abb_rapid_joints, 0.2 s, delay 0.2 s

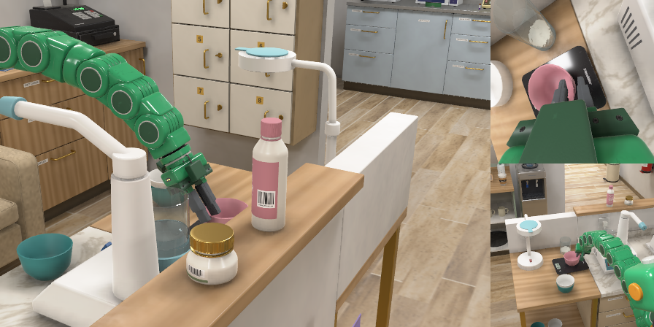R joints -2 19 -3 12 5 15 19, 951 102 87, 52 7 -85, -18 -97 -19, 22. Camera 1594 -903 663, -45 82 -36, 87 49 1
MoveAbsJ [-1.9,18.7,-3.2,12.1,4.6,14.6,19.2], vmax, fine, tool0;
g_MoveTo 21.8;

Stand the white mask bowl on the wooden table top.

MoveAbsJ [-2.4,17.8,-2.9,12.4,5.2,15.0,17.7], vmax, fine, tool0;
